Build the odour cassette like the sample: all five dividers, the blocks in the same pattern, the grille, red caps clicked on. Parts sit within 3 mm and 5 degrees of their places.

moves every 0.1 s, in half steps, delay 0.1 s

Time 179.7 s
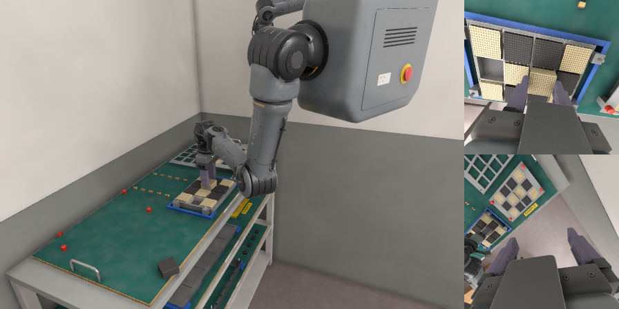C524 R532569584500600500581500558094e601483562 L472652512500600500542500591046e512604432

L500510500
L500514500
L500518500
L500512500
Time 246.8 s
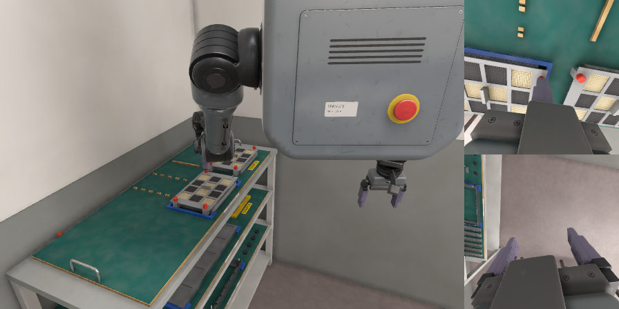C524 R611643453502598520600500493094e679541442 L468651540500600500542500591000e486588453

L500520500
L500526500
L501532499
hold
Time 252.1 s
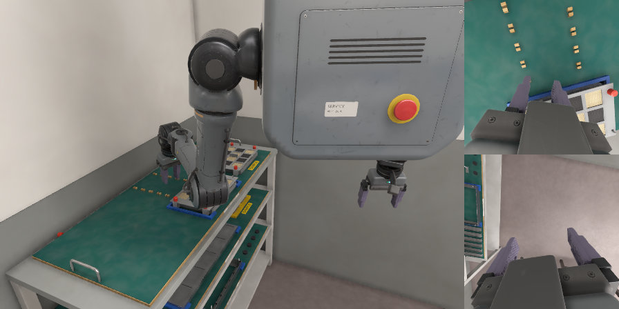C524 R611643453501598520600500493094e679541442 L430647508482596523580500560042e480604414

L422510436504526526500
L422510436503524527500
L423508437501522528500
L424502439500520530500
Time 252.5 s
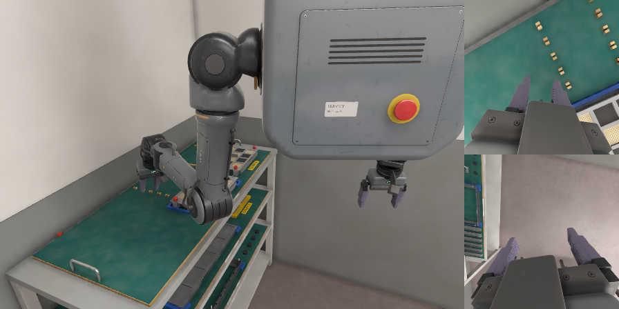C524 R611643453502598520600500493094e679541442 L412649494469590531589516544042e481606402

L426498440498520531500
L427496442495520531500
L430496442494520532500
L432494445494518532500
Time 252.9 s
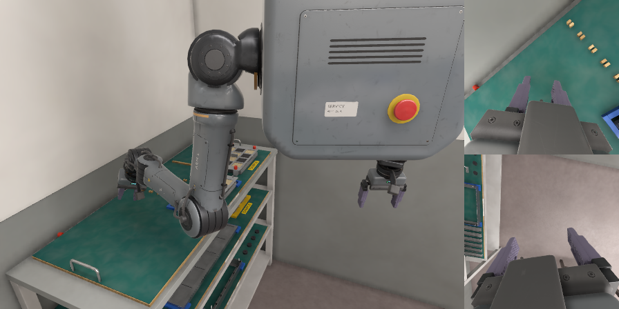C524 R611643453501598520600500493094e679541442 L396649481454582534588537529042e476604388

L435496445492516531500
L435496445490516531500
L437496447488516532500
L438496448488514532500
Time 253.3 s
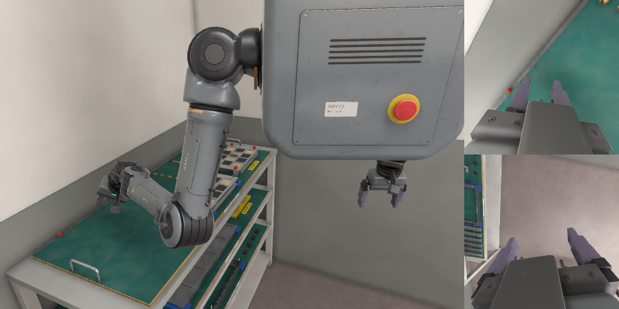C524 R611643453501598520600500493094e679541442 L381648469440572536579559514042e468599375

L439496450487514530500
L441496451485514532500
L443496451485512532500
L446496454484510530500
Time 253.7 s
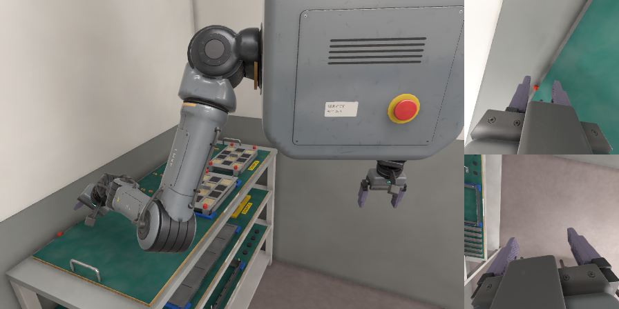C524 R611643453501598520600500493094e679541442 L369647459430561536566575501042e462595369

L450496459484510527500
L463498471489508521500
L477500480488508516500
L491500490460524522500
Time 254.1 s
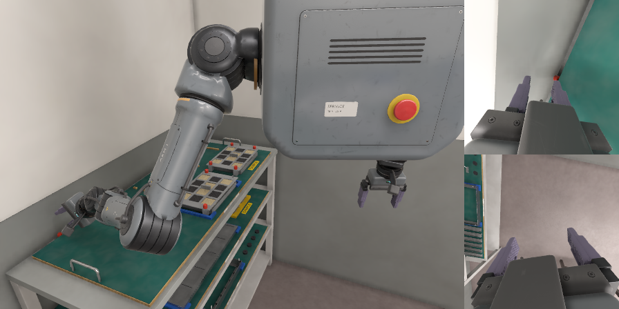C524 R611643453501598520600500493094e679541442 L358646450421549536548587486042e456590364

L497500497432542531500
L497498500418550538500
L500500500415552540500
L503502500414552539500
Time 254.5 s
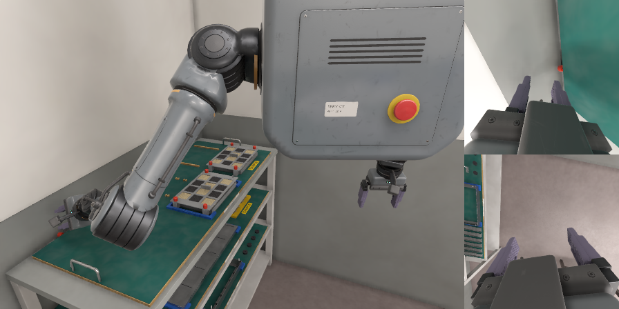C524 R611643453501598520600500493094e679541442 L357646449420548536514573433042e441578361

L500502500416550537500
L499500501417550539500
L499500501421548538500
L496508501450530523500
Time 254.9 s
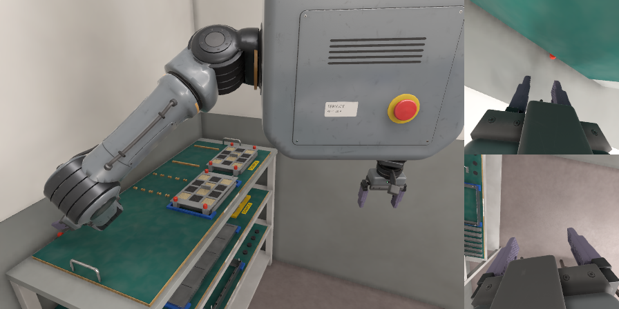C524 R611643453501598520600500493094e679541442 L358646449420548537472524407042e429567363

L490518504
L482530510
L477536513
L480532510
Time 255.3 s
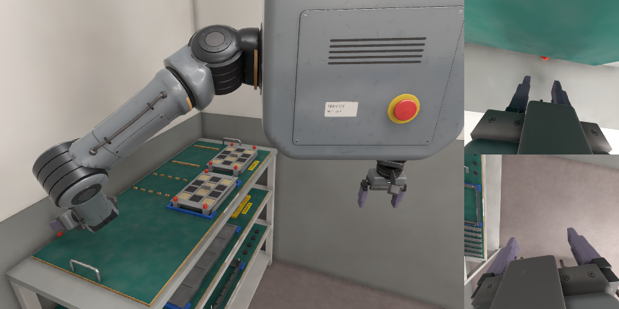C524 R611643453502598520600500493094e679541442 L354651450420548537458500409042e425566370

L487522506
L494512502
L499504501
hold
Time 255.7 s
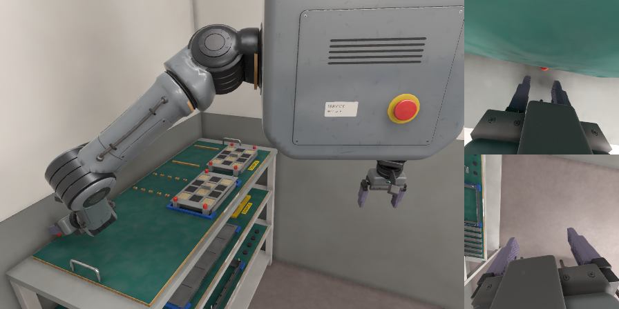C524 R611643453502598520600500493094e679541442 L352655452420548537458500409042e426569373

hold
L499504499499500499484
L497510500
L496516501499500499500
L496520501
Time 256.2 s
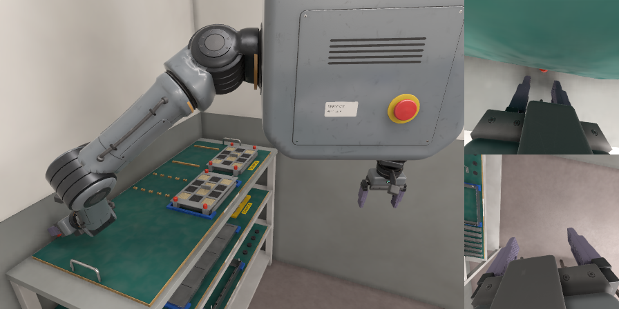C524 R611643453502598520600500493094e679541442 L351656452421549537458500409042e426569374

L496518501499500499500
L497516503
L496510501
L497506500
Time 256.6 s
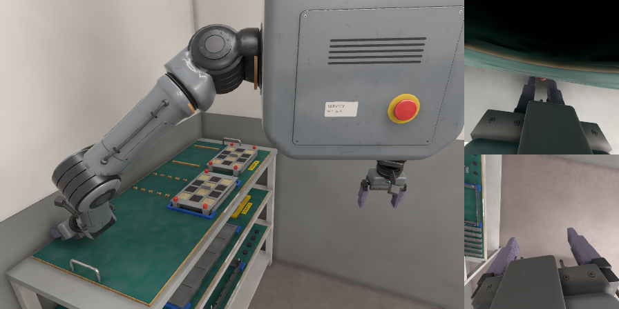C524 R611643453502598520600500493094e679541442 L350660452421550536458500409026e427572376

hold
hold
L501502501500500500486
hold
hold
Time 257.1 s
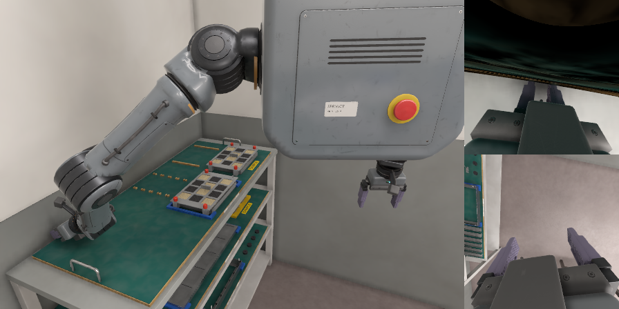C524 R611643453501598520600500493094e679541442 L350661452421549536458500409026e427572377

L500502500
hold
hold
L500498500
L501494499
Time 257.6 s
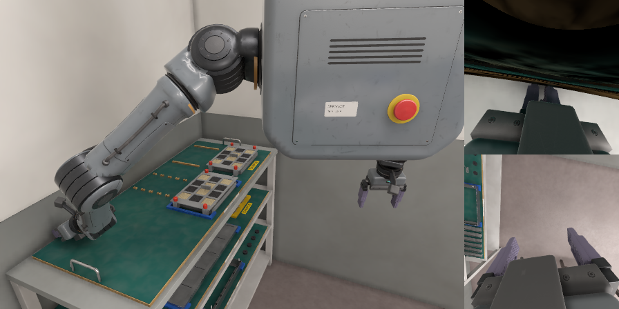C524 R611643453502598520600500493094e679541442 L350661452421549536458500409014e427573377

L501484499
L503476497
L509468495
L516466494
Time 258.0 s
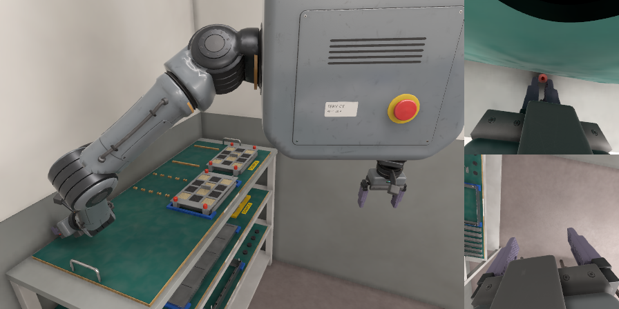C524 R611643453501598520600500493094e679541442 L351657452421550536458500409014e426570375

L520462490500496497500
L525462489499492496500e501476467
L537474481498486491500
L550488475498478489500
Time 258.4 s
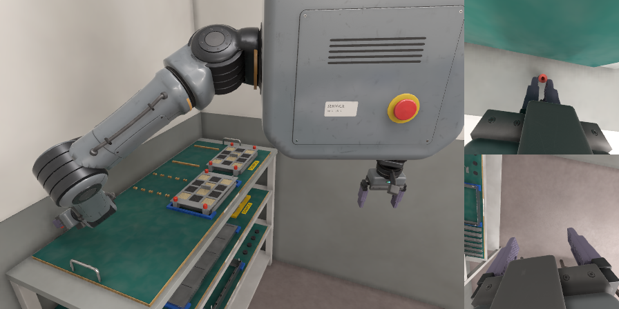C524 R611643453501598520600500493094e679541442 L356649449421552532462500407014e425564368

L560498468498472486500
L567502467497470484500
L569504466497468484500
L569504466498468483500
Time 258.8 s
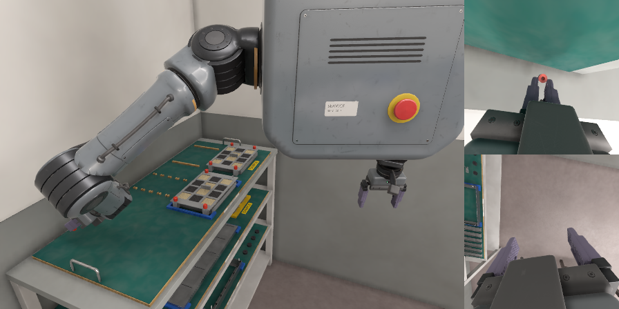C524 R611643453502598520600500493094e679541442 L372648441423563512486502401014e430566361

L567506467498470483500
L561510470498472486500
L547520477496478490500
L531530486496486493500
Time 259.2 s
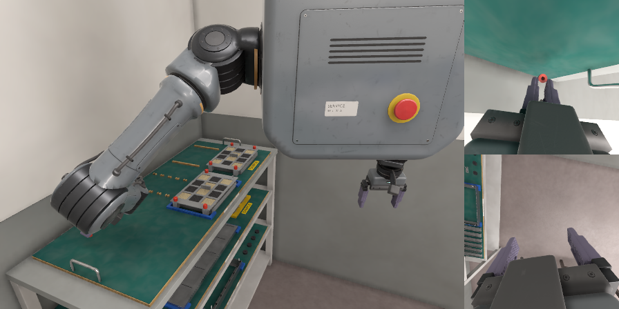C524 R611643453502598520600500493094e679541442 L384650435429570497505501400014e436570358

L513534494
L503534497
L500524500
L500512500
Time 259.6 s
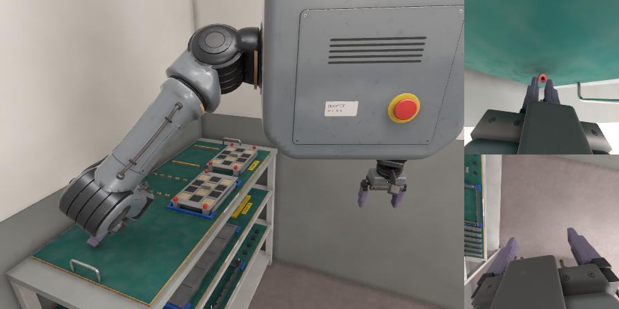C524 R611643453502598520600500493094e679541442 L387657434431572493509499400014e437574360

hold
hold
L500502500501500499514
hold
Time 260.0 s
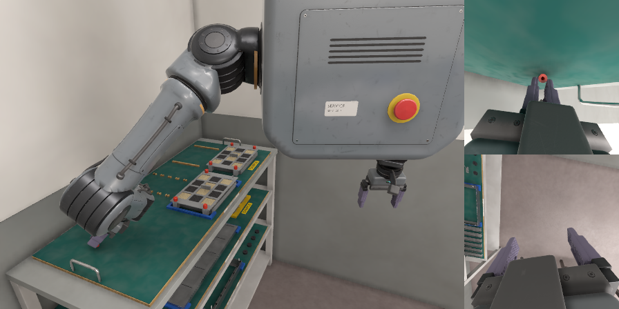C524 R611643453502598520600500493094e679541442 L387658434431572494509500400014e437574361

L500502500500500500500
hold
hold
hold
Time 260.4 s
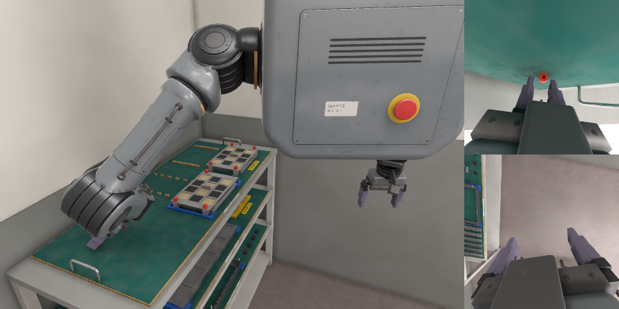C524 R611643453502598520600500493094e679541442 L387658434431572494509500400028e438574361

L500498500500500500503
L500492500
L500486500500500497500
L500482500501500492500
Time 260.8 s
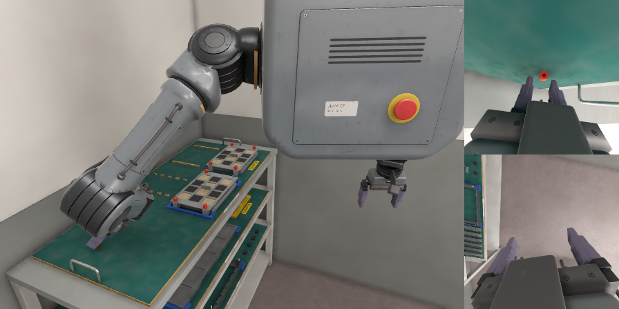C524 R611643453502598520600500493094e679541442 L387657434431572494509500400031e437574360

L499482501501500483500
L496490501503500476500e602572495
L497498500503498470500e619590526
L499502499502498466500
